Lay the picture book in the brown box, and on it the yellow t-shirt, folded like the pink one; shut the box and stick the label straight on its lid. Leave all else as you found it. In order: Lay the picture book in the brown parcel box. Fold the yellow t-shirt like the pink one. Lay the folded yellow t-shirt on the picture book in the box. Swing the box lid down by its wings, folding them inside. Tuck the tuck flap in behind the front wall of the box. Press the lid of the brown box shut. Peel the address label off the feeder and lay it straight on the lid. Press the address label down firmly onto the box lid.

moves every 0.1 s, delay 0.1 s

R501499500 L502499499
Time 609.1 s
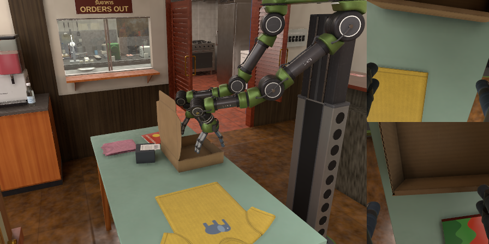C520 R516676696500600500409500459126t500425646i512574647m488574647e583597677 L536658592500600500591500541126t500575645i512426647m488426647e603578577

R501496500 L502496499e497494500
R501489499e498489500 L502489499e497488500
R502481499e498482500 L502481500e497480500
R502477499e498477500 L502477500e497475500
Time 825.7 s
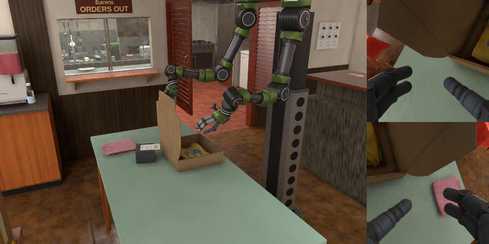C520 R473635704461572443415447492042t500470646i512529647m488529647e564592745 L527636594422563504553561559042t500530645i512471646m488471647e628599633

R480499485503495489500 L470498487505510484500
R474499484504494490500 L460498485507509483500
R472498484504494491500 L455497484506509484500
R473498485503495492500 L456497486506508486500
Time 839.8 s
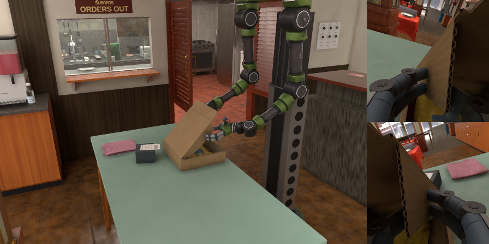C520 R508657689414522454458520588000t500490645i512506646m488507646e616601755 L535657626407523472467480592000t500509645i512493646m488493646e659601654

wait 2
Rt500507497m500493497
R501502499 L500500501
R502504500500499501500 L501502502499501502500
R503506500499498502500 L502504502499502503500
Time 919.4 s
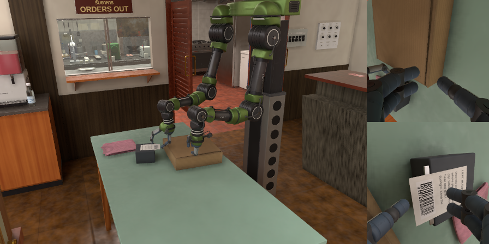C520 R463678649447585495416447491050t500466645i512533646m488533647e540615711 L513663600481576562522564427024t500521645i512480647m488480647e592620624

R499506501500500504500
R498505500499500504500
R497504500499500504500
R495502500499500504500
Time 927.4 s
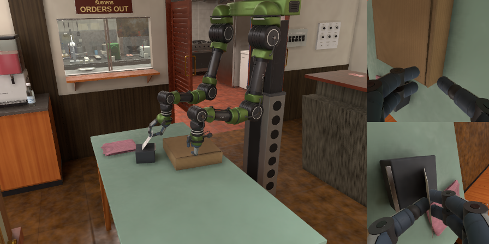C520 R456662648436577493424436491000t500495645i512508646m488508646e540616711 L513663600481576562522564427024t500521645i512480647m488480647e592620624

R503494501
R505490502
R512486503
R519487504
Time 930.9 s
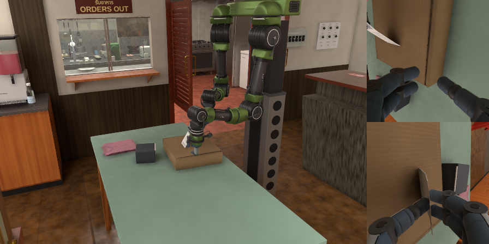C520 R515662657432571479433429479000t500495645i512508646m488508646e568621746 L513663600481576562522564427024t500521645i512480647m488480647e592620624

R498500500 L498499509
R496500499 L496499513498503500500t500495500i500505500m500505500
R495500499 L495499516497503499500t500495500i500505500m500505500
R497503500 L494498519496504499500t500495500i500504500m500505500
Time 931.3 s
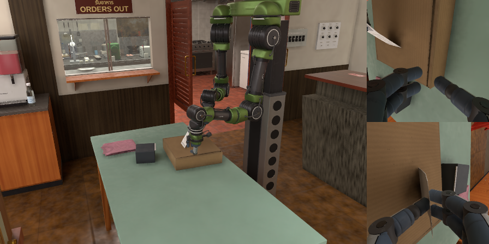C520 R513663656432571479433429479000t500495645i512508646m488508646e568621745 L511663604483578561521563425013t500515645i512486647m488485647e592620624

R500505501 L494498522496505499500t500496499i500503499m500503499
R504506502 L494498523496505500500t500498500i500502500m500502500
R507505503499500500500 L494498524496505500500t500496499i500504499m500504499
R509505503 L494499524496505499500t500501500i500499500m500499500
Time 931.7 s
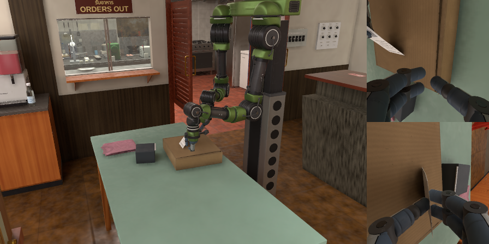C520 R513664656432571479433429479000t500495645i512508646m488508646e568621746 L509663610487581558518559421006t500512645i512489646m488489646e592621626

R509505503 L494499524496505499500t500501500i500500501m500500501
R508505502 L494499523496505499500i500499501m500499501
R507506502 L495499524496505499500
R507507502 L495499524496505500500t500500501
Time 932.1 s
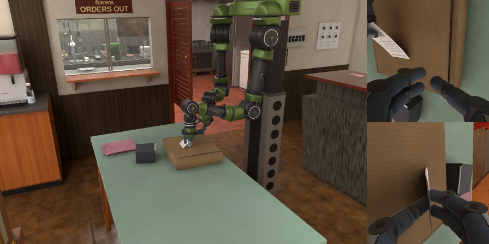C520 R516666657432571479433429479000t500495645i512508646m488508646e568621748 L507663618491583554513555418006t500512645i512489647m488489647e591620628

R507507503 L496500524496505500500
R507507503 L496501523496505500500
R507507502t500507497i500491496 L497503524496504500500
R506508502 L497505524497504500500
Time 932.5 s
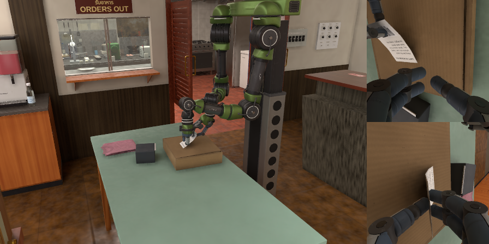C520 R518669658432571479433429479000t500495645i512508646m488508646e568620749 L505663626495586551509551414006t500512646i512489647m488489647e590620629

R505508501 L497506523497504500500
R504508502 L498507523497504500500
R504509501 L498507522497504500500
R504509501 L499508522497504500500
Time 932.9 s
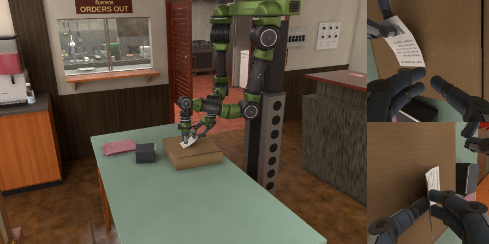C520 R520672658432571479433429479000t500495645i512508646m488508646e568620750 L504666635498588547504547412006t500512646i512489647m488489647e590620631

R504509501 L499508522497504500500
R503508501 L500509521497503500500
R503508501 L500508519497503500500
R502506501 L500507515
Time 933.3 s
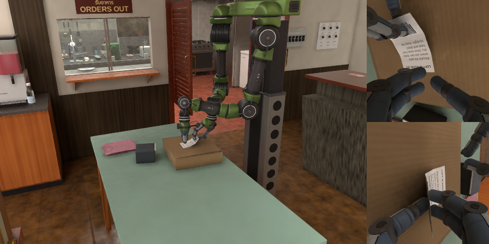C520 R521675659432571479433429479000t500495645i512508646m488508646e568620750 L504669641500590544501544410006t500512646i512489647m488489647e589620632

R502505501 L500505512498502500500
hold
hold
hold
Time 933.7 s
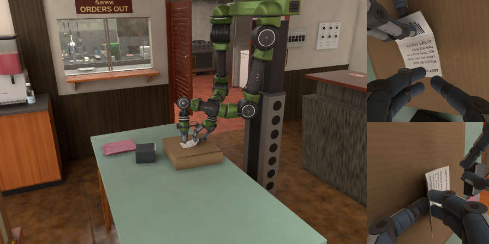C520 R521676659432571479433429479000t500495645i512508646m488508646e568620750 L503671645501591542499542409006t500512646i512489647m488489647e589620633

hold
hold
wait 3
L502500501
L501501503
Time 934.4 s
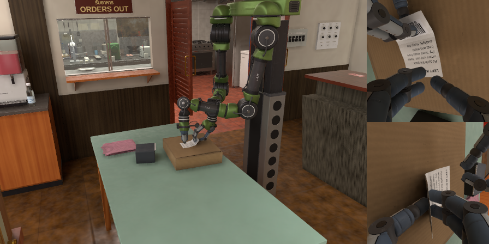C520 R521677659432571479432429479000t500495645i512508646m488508646e568620750 L503671645501591542499542409006t500512646i512489647m488489647e589620633

L501502505
L500503506
L501503507
L501503507
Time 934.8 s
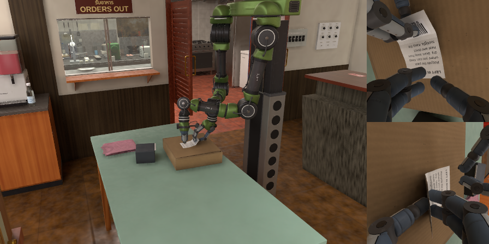C520 R521677659432571479432429479000t500495645i512508646m488508646e568620750 L503672647501591542499542409006t500512646i512489647m488489647e589620633

L501502507
L500502507
L500502507
L500503506
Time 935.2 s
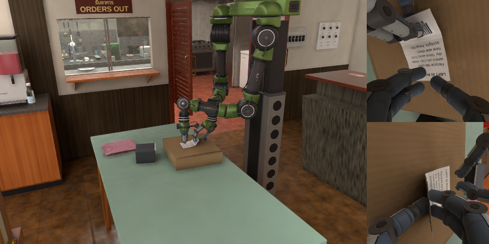C520 R521676659432571479433429479000t500495645i512508646m488508646e568620750 L503673649501591542499542409006t500512646i512489647m488489647e589620633

L500503506
L500503506501500500500
L501503506
L501504506
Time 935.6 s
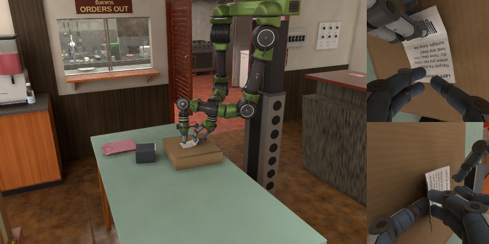C520 R521677659432571479432429479000t500495645i512508646m488508646e568620750 L503674651501590543499543410006t500512646i512489647m488489647e588620634

L501504506
L501504506
L501504506
L501504505
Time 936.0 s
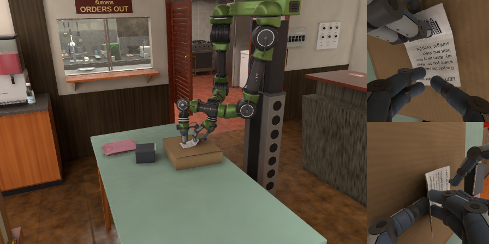C520 R521677659432571479432429479000t500495645i512508646m488508646e568620750 L503676653501590543499543410006t500512646i512489647m488489647e588620634

L501505505
L501504503
L500504502
L500503501
